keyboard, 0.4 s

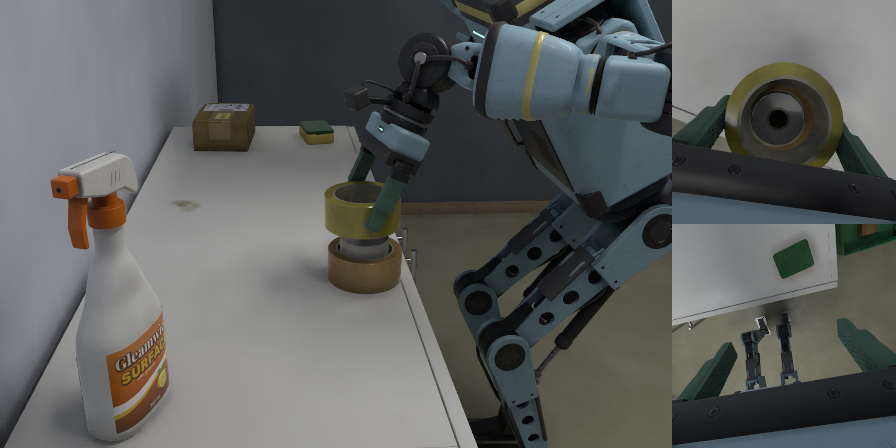R 28 120 1542, 0 100 0, -8 0 100, 110. L 40 346 877, -40 91 -13, -27 1 96, 102. Camera 453, 0 39 92, 100 -1 0

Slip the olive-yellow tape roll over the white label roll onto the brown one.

L> d3 f23 s1 x10
